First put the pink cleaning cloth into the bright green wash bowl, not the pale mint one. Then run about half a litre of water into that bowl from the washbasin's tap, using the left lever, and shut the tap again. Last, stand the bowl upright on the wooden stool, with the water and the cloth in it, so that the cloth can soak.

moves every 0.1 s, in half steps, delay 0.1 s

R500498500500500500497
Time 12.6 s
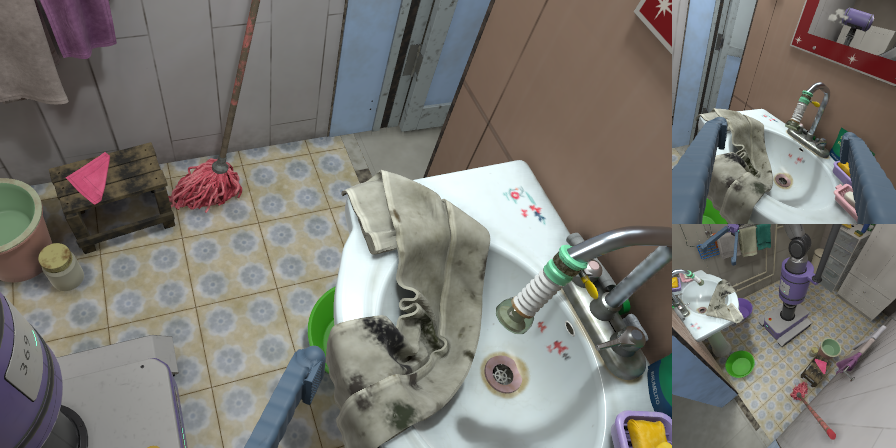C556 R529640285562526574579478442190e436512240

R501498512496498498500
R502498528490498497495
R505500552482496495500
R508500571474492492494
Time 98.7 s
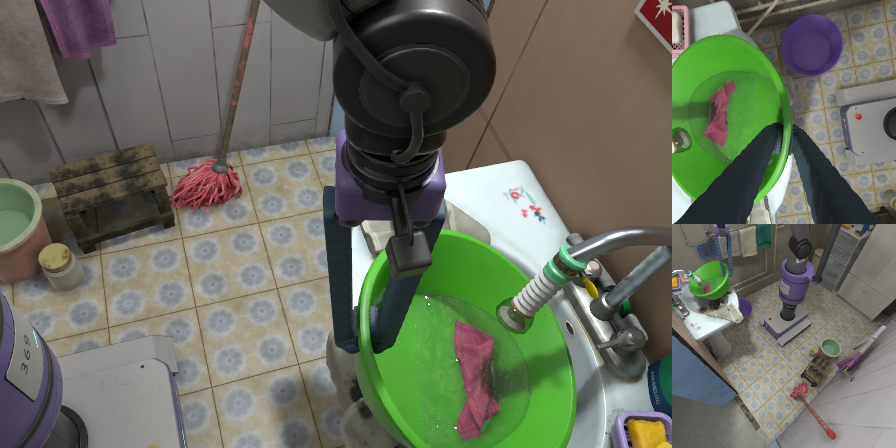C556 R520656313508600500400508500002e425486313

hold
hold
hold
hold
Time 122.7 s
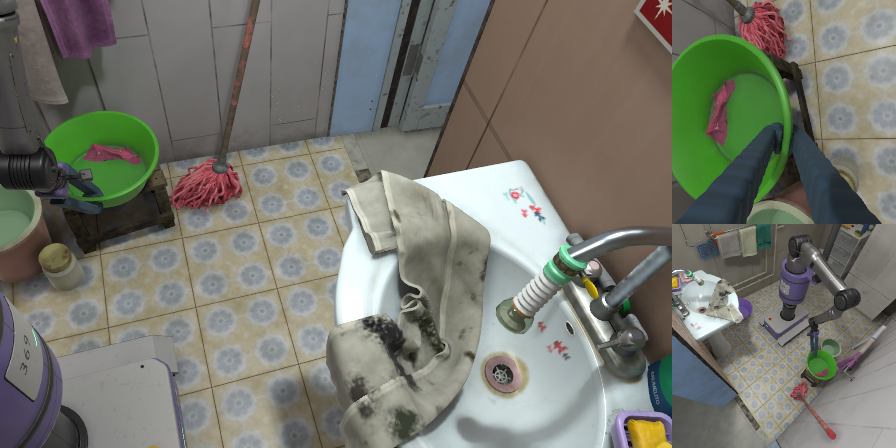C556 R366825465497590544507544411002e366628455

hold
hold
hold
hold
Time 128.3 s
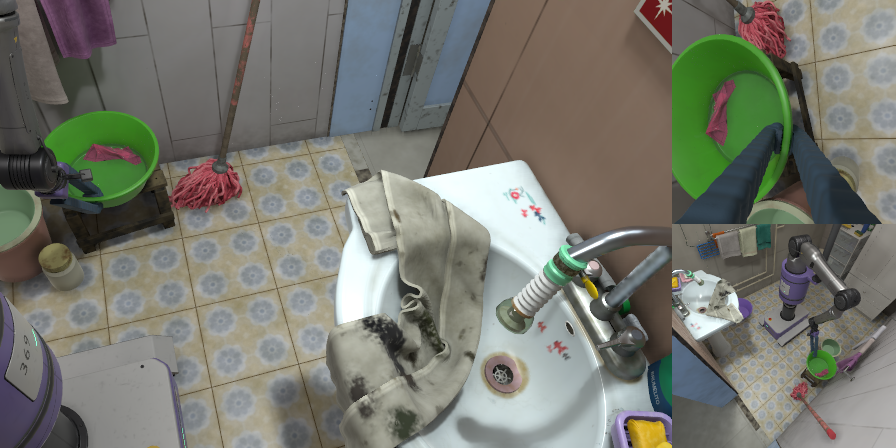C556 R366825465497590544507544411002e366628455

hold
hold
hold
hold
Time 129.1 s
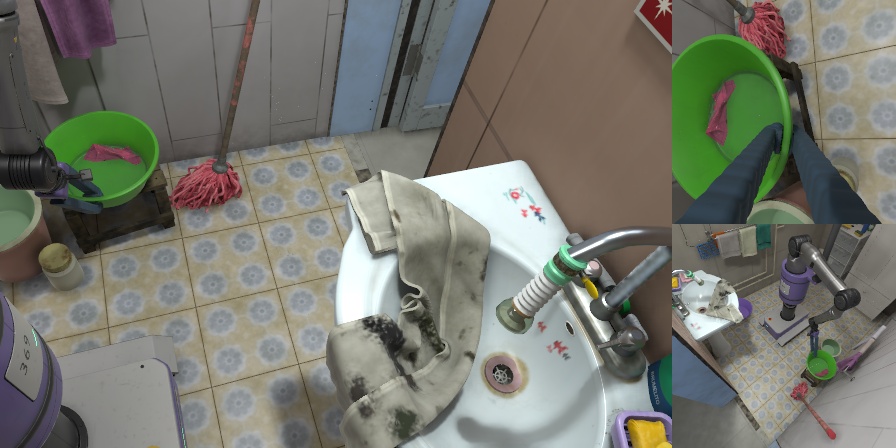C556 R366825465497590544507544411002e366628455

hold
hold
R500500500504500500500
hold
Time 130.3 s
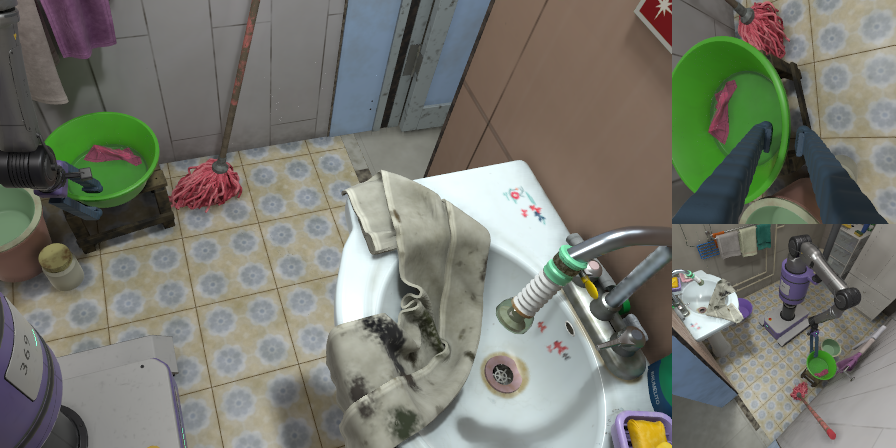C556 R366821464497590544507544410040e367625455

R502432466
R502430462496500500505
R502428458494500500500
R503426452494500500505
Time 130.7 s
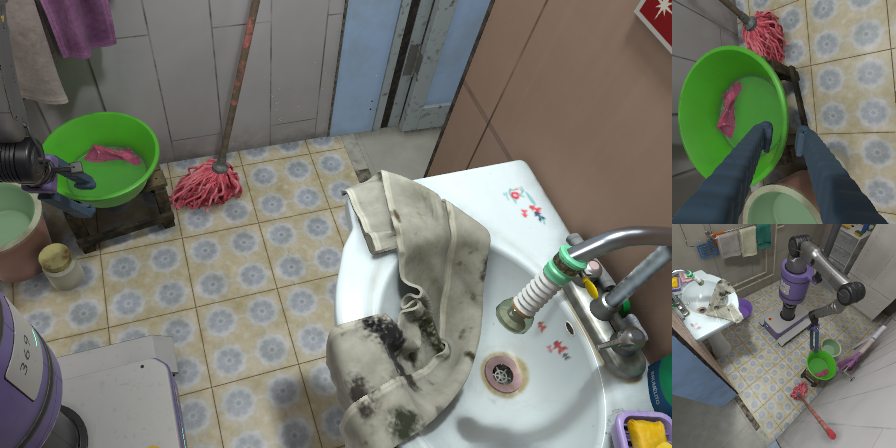C556 R366807457497590543507543410043e366613455

R503428450494500500500
R505430450492500500500
R504444460492500500500
R502460470494500500500
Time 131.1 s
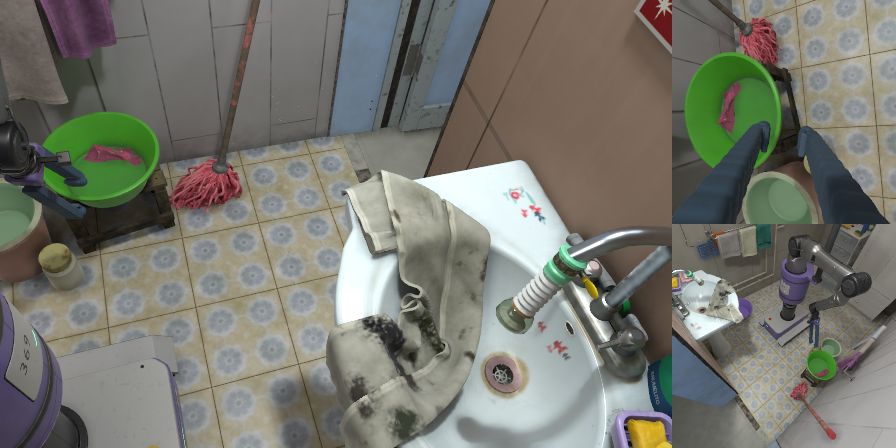C556 R367792446497592539507539408048e367598454

R501478484
hold
hold
hold
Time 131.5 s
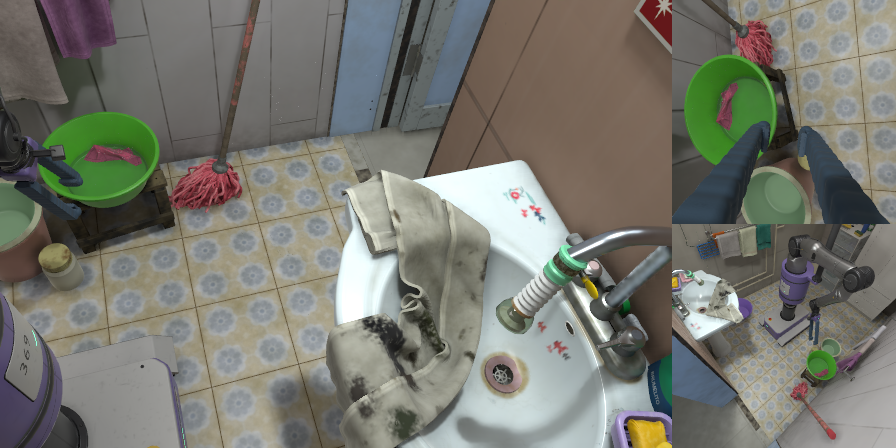C556 R368787442497593537507537407048e367592453

hold
hold
hold
hold
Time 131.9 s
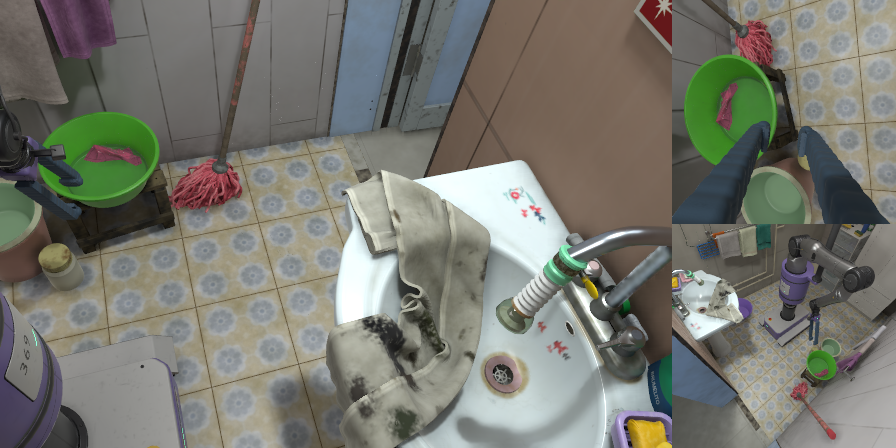C556 R368787442497593537507537407048e367592453

hold
hold
hold
hold
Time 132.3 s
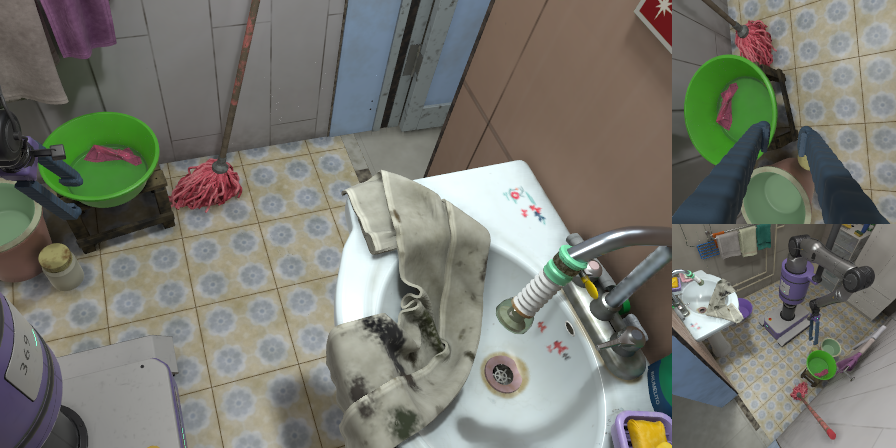C556 R368787442497593537507537407048e367592453

hold
hold
hold
hold
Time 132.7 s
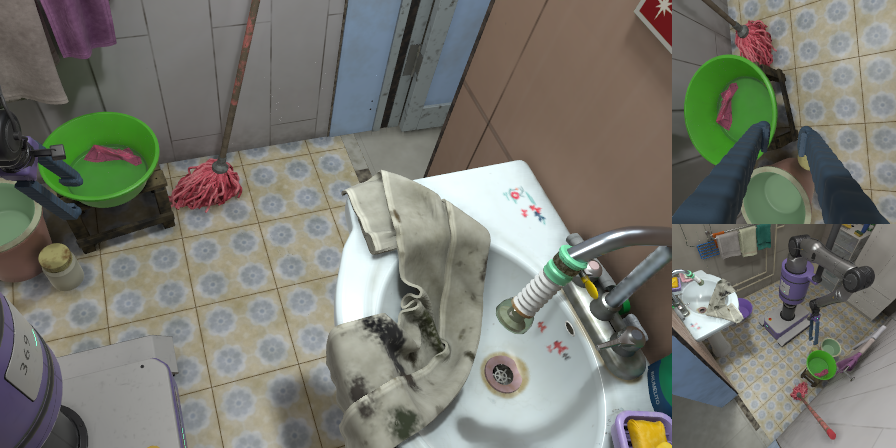C556 R368787442497593537507537407048e367592453

hold
hold
hold
hold
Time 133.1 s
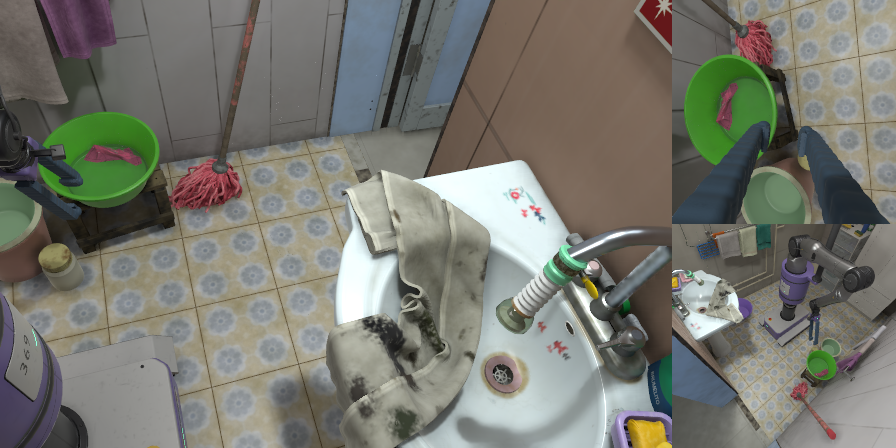C556 R368787442497593537507537407048e367592453

hold
hold
hold
hold
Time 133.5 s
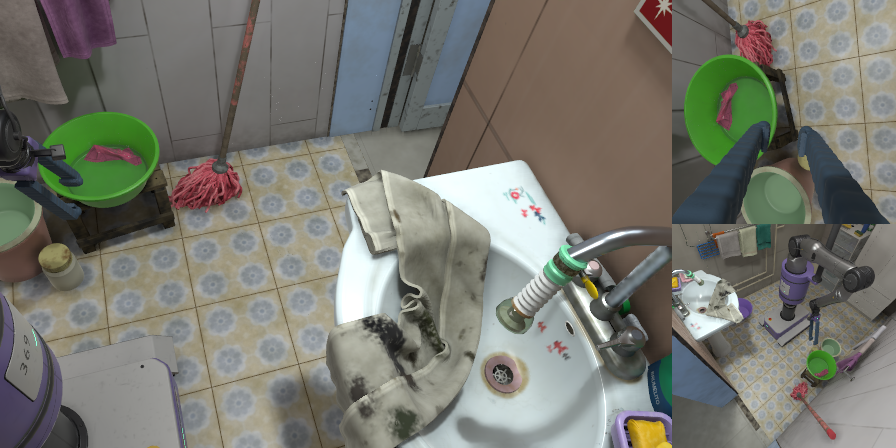C556 R368787442497593537507537407048e367592453

hold
hold
hold
hold
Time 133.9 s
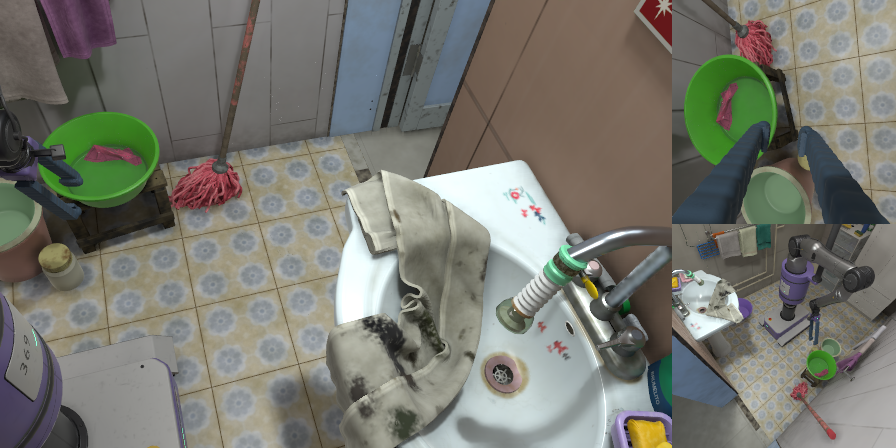C556 R368787442497593537507537407048e367592453

hold
hold
hold
hold
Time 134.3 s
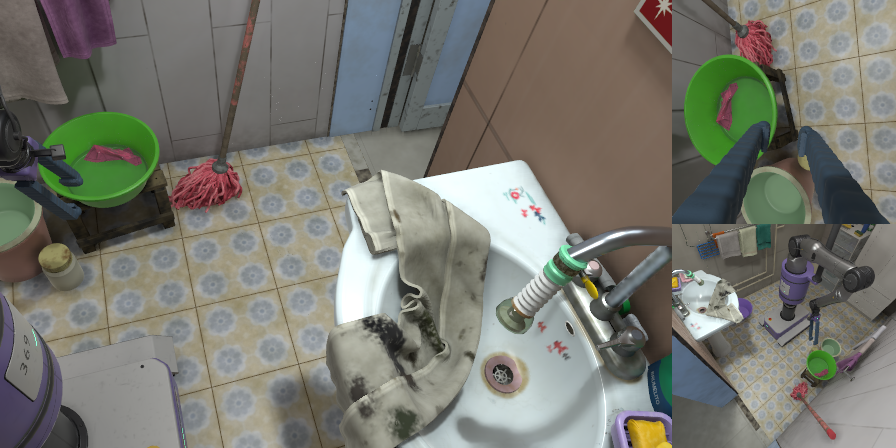C556 R368787442497593537507537407048e367592453

hold
hold
hold
hold
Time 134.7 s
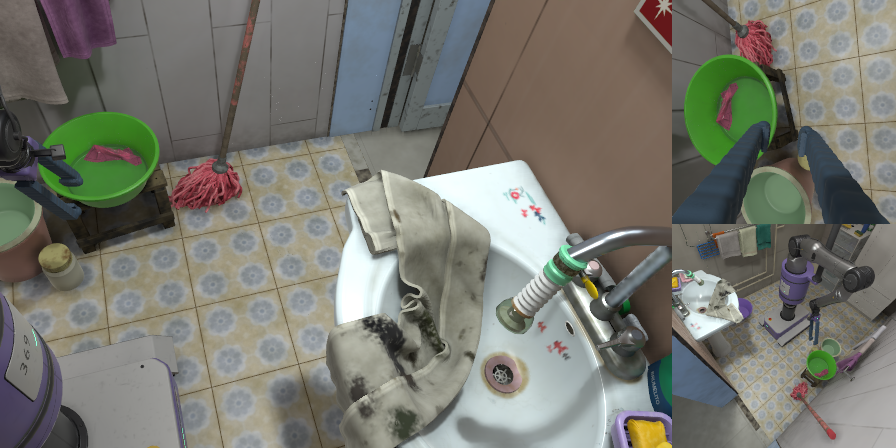C556 R368787442497593537507537407048e367592453

hold
hold
hold
hold
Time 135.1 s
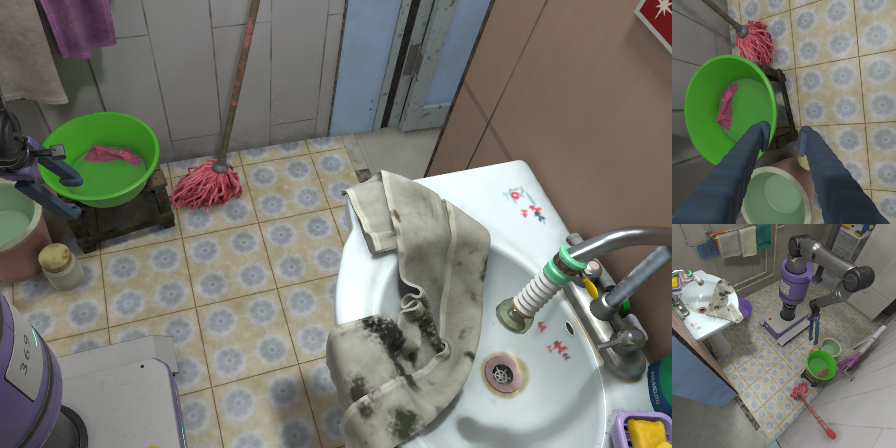C556 R368787442497593537507537407048e367592453

hold
hold
hold
hold
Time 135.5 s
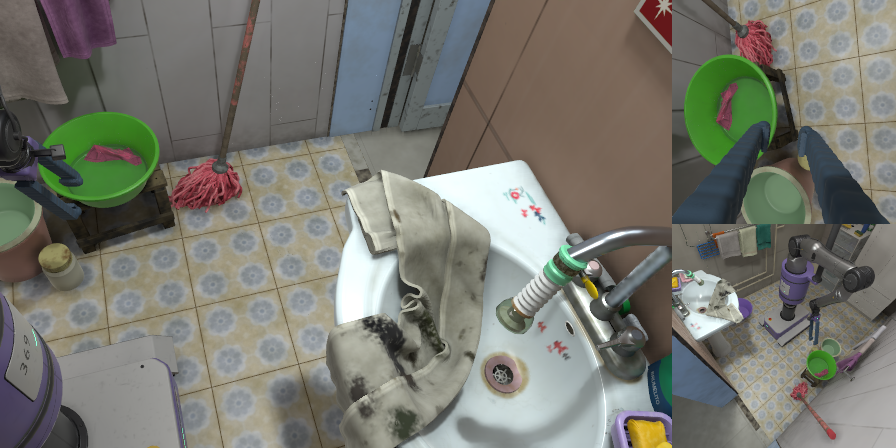C556 R368787442497593537507537407048e367592453

hold
hold
hold
hold
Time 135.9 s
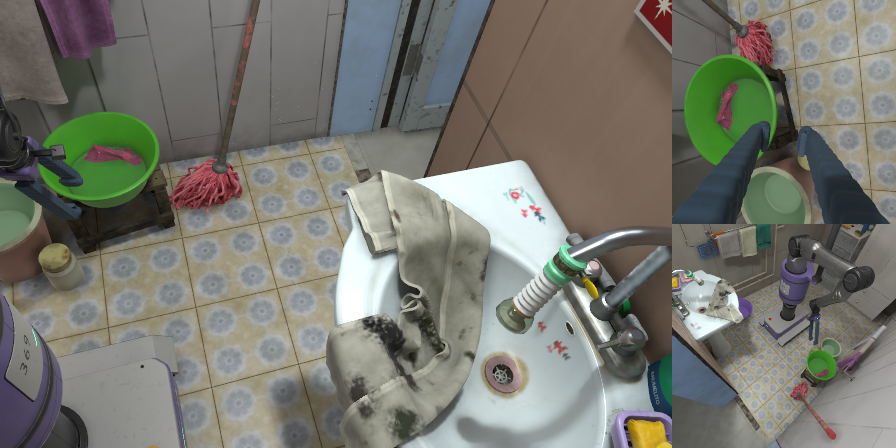C556 R368787442497593537507537407048e367592453

hold
hold
hold
hold
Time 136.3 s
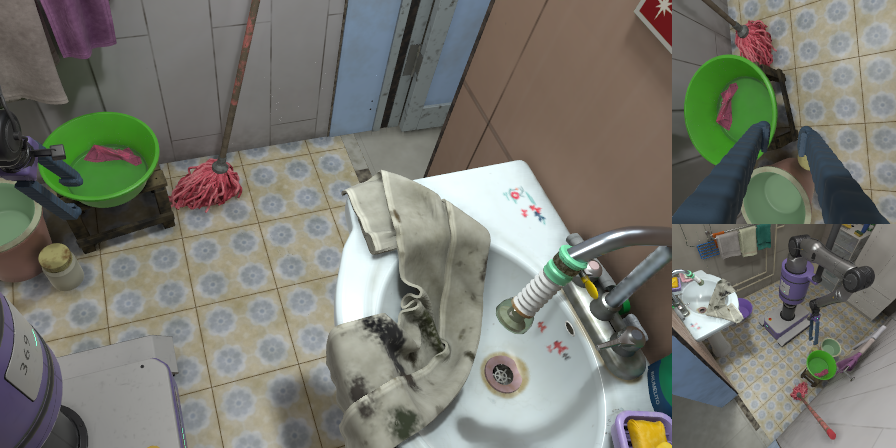C556 R368787442497593537507537407048e367592453

hold
hold
hold
hold
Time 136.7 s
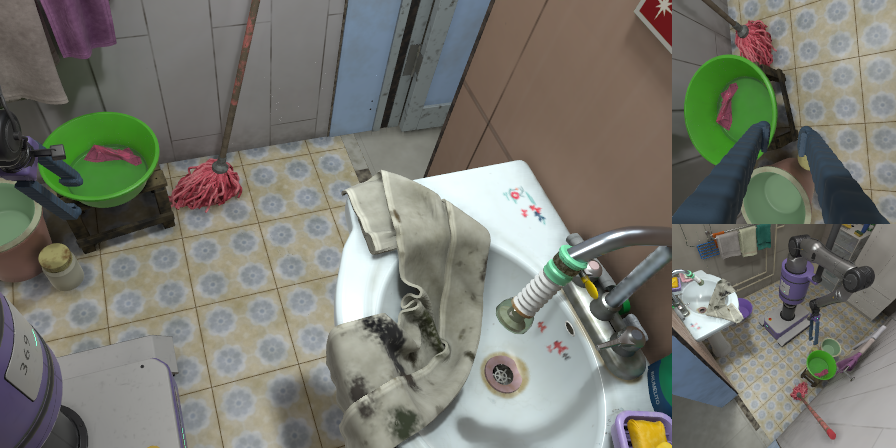C556 R368787442497593537507537407048e367592453

hold
hold
hold
hold
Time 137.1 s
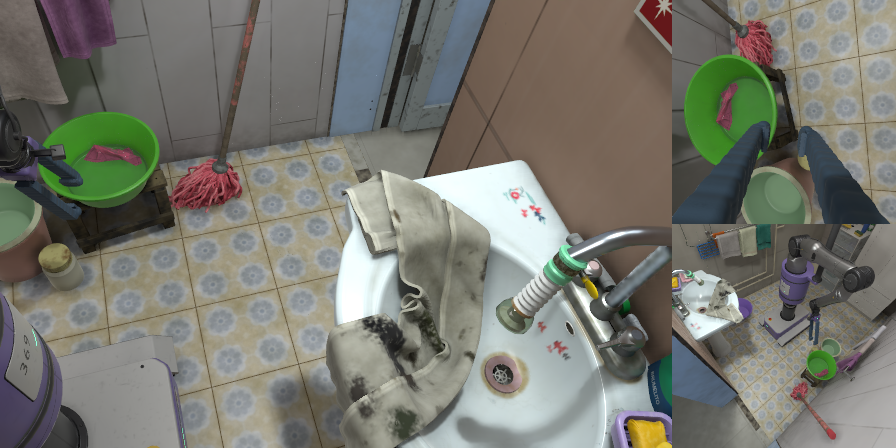C556 R368787442497593537507537407048e367592453

hold
hold
hold
hold
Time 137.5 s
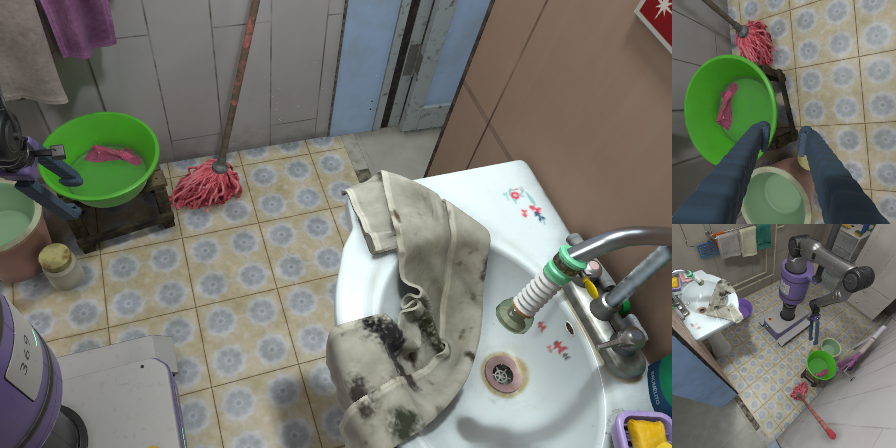C556 R368787442497593537507537407048e367592453

hold
hold
hold
hold
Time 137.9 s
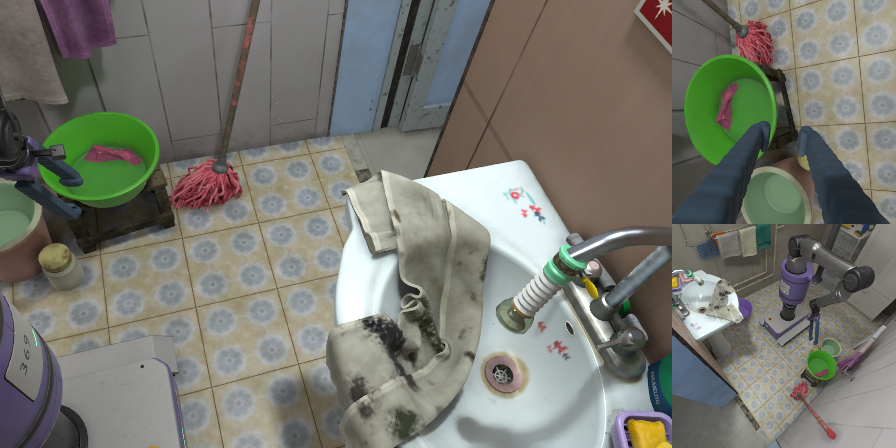C556 R368787442497593537507537407048e367592453

done
